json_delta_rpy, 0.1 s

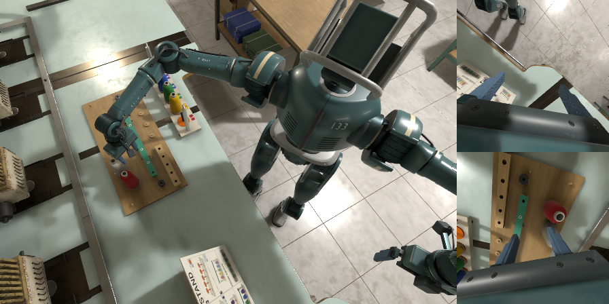R 440 -546 167, 0 0 -100, 100 0 0, 57. L 362 359 385, 0 0 -100, 0 100 0, 110. Base. Camera 623 -5 1068, -40 -22 -89, -53 85 3

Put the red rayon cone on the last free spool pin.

{"right": {"position": {"x": 16.2, "y": 4.0, "z": -3.3}}}
